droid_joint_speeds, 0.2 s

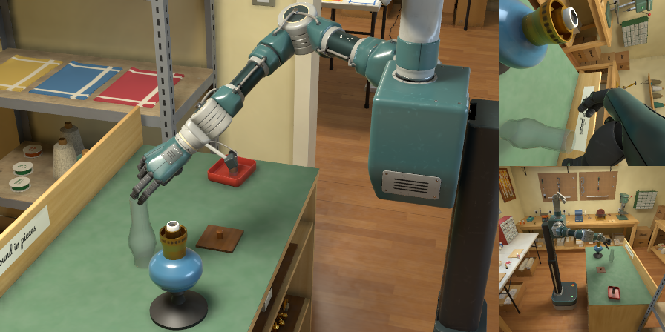R joints 97 36 -120 102 38 -30 20, 620 -37 227, 55 -19 -81, 32 95 -1, 72, tips 15 3 124, 24 90 125, 6 90 125, -10 40 66, -21 39 60. Torso joints 873. Base. Camera -16 1262 1084, 26 -83 -49, -96 -29 -1

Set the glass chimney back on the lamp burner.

[-0.02, -0.01, 0.00, -0.03, 0.00, 0.02, -0.01, 0.26, 0.003, 0.010, 0.000, 0.000, -0.009, 0.000, 0.000, -0.008, 0.000, 0.000, 0.000, 0.000, 0.000, 0.000, 0.000, -0.003, 0.000, 0.000, 0.00]
